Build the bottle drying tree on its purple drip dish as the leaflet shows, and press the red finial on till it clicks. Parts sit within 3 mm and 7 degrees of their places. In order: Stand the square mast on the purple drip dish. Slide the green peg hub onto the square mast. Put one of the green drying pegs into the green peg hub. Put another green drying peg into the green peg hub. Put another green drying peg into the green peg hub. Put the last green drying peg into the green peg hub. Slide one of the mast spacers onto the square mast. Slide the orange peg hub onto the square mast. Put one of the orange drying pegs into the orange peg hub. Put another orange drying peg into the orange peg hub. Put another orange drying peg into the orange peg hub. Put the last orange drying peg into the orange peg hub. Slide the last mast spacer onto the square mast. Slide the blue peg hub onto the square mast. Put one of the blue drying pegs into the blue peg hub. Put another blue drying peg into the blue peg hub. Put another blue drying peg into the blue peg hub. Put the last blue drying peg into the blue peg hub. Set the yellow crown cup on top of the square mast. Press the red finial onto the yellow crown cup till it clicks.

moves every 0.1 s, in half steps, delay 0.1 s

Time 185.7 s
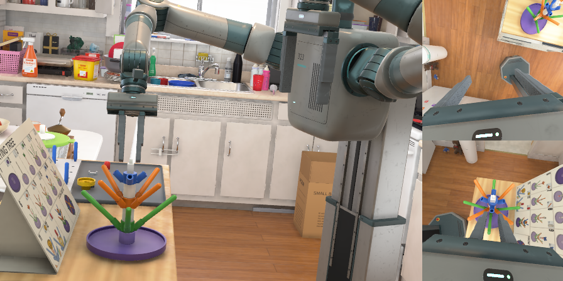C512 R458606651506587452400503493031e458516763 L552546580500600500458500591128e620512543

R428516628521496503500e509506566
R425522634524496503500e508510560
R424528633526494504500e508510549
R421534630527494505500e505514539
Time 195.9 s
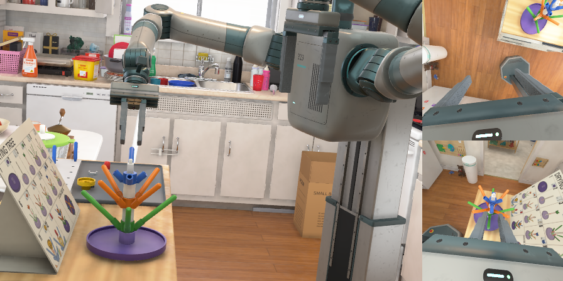C512 R457596664506571430400499491032e462523790 L552546581500600500458500591128e620512543

R451510641505520497500e553516613
R448522641505526497500e557514605
R447528640508530497500e559516600
R446530641508532497500e561514591
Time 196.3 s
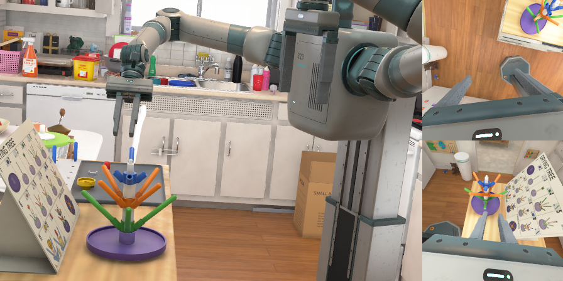C512 R449597687499573431400501502032e471526810 L552546581500600500458500591128e620512543

R446530641508532497500
R446530641508532497500
R446530641508532497500
R446528641508532497500e561518564
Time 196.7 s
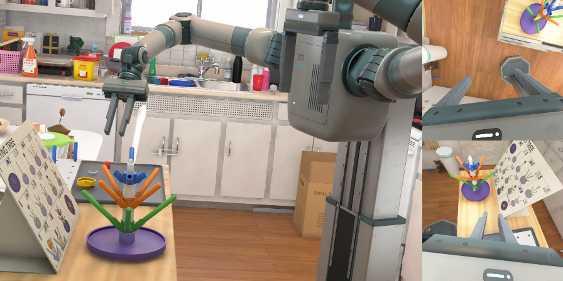C512 R439602709489576436402503520032e481529826 L552546581500600500458500591128e620512543

R447528642510532495500e561516561
R450526642510532495500e559516554
R449526644510532495500e557518550
R449528644508532497500e556520546
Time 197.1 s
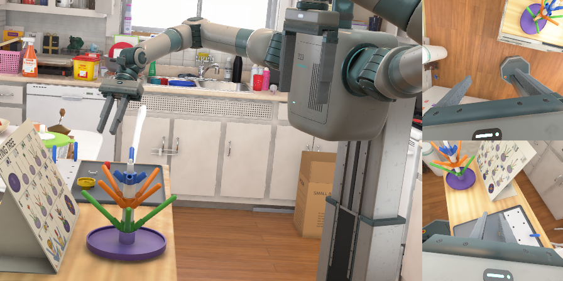C512 R430607733480579442407504538032e492532837 L552546581500600500458500591128e620512543

R449528644508532497500e551516536
R449530644510532498500
R448532641510532498500
R447536640510532498500
